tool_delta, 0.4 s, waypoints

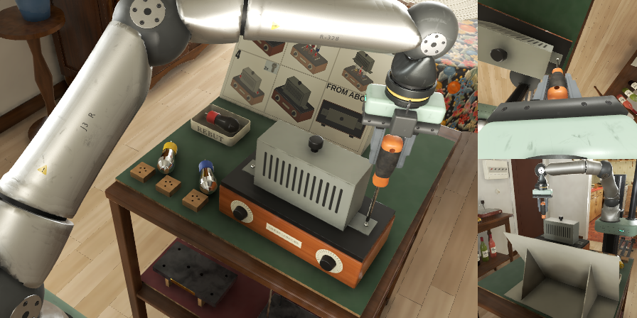R 260 526 602, 0 100 0, 98 0 -20, 31. Camera 794, 2 67 75, 100 -3 0

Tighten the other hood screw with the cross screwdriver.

R499500499500501394490
